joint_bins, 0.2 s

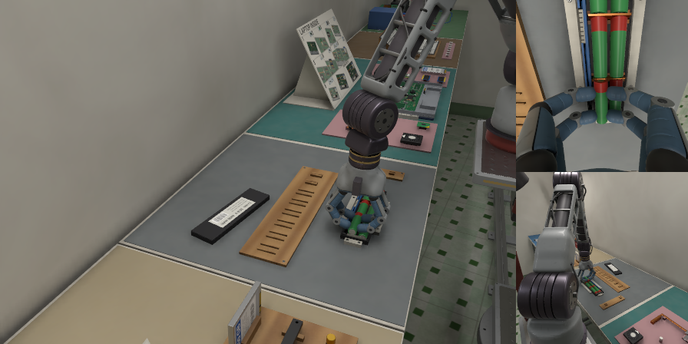R joints -54 41 110 0 29 -127, 593 426 17, 0 0 -100, -100 -1 0, 12, tips 19 -15 130, 18 14 131, -18 13 131, -18 -15 131. Torso joints 408. Base. Camera 459 1222 583, 36 -80 -49, -91 -41 0

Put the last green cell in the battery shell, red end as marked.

128 128 128 128 128 128 29 128 126 129 128 132 129 128 132 130 128 124 130 128 128 128 128
